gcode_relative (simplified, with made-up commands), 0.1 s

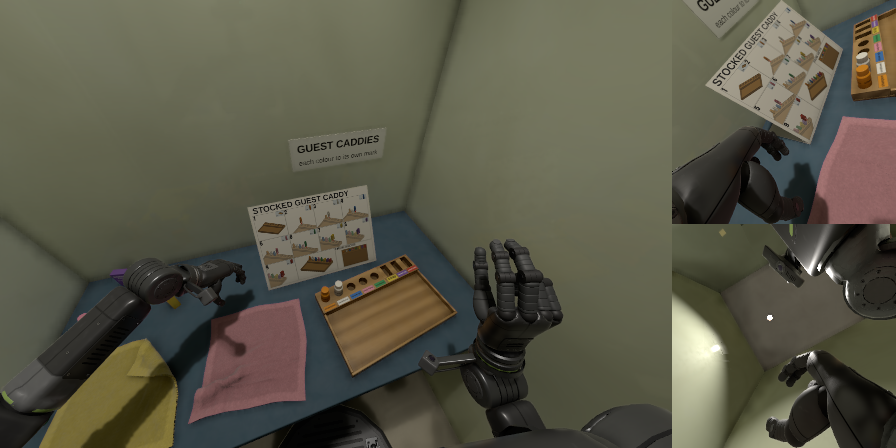R 242 -261 443, 83 -10 55, -52 23 82, 50, tips 15 14 124, 24 79 125, 6 80 125, -10 40 66, -22 39 59. L 448 229 126, 1 -1 -100, -86 50 -1, 58, tips 15 -10 125, 24 -83 126, 6 -84 125, -10 -40 66, -22 -39 60. Base. Head -9 43. Camera 71 -12 689, 73 -11 -68, -15 -99 0

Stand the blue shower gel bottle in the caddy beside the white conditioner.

T2 G91 G1 X-0.4 Y23.0 Z0.2 A0.2 B0.2 C0.2 S58.4
